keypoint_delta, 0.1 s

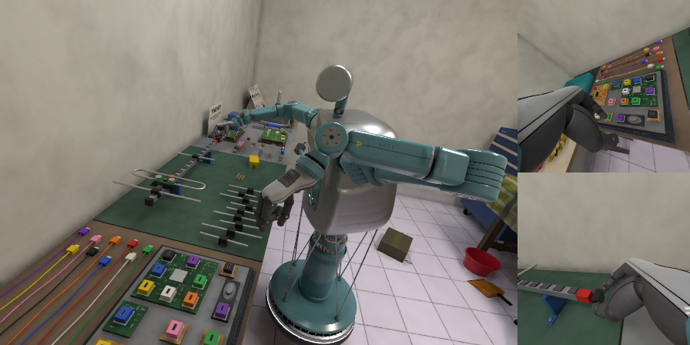R -159 511 1413, -16 62 -77, -98 0 20, 10, tips 14 29 124, 15 64 125, 7 45 62. L 80 360 488, 0 100 0, 84 0 55, 21, tips 15 -22 124, 15 -72 125, 7 -43 74. Base. Camera 1376, 6 44 90, 99 -14 0

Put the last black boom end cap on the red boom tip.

R500499500490501501510501497t501512497i502489497m500500500 L500500500496501497504501502t500500500i500500500m500500499 B500500500
